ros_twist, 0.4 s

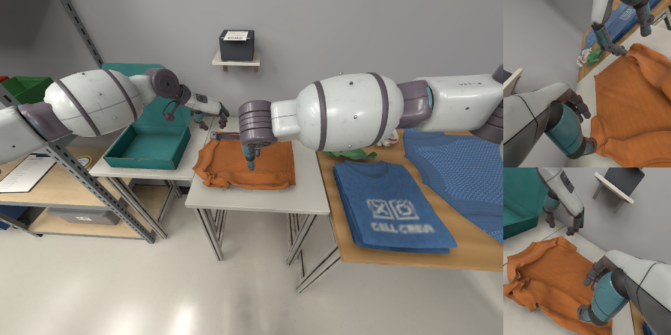R 668 -2 127, 1 0 -100, 100 -9 1, 44, tips 21 26 153, 30 90 155, 5 91 154. L 857 157 130, 32 1 -95, -25 97 -7, 44, tips 21 -26 153, 30 -90 155, 5 -91 155. Base. Head 0 48. Camera 217 0 584, 67 0 -74, 0 -100 0

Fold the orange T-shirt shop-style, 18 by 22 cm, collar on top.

right_twist: {linear: {x: -0.019, y: -0.120, z: -0.008}, angular: {x: 0.01, y: 0.01, z: 0.07}}
right_gripper: {position: 0.044}
right_thumb: {thumb_x: 0.000, thumb_y: 0.000, thumb_z: 0.000}
right_index: {index_x: 0.000, index_y: 0.000, index_z: 0.000}
right_middle: {middle_x: 0.000, middle_y: 0.000, middle_z: 0.000}
left_twist: {linear: {x: -0.090, y: -0.004, z: 0.000}, angular: {x: -0.11, y: 0.16, z: 0.36}}
left_gripper: {position: 0.045}
left_thumb: {thumb_x: 0.000, thumb_y: 0.000, thumb_z: 0.000}
left_index: {index_x: 0.000, index_y: 0.000, index_z: 0.000}
left_middle: {middle_x: 0.000, middle_y: 0.000, middle_z: 0.000}
cmd_vel: {linear: {x: 0.000, y: 0.000}, angular: {z: 0.000}}
head: {pan: 0.00, tilt: 0.00}
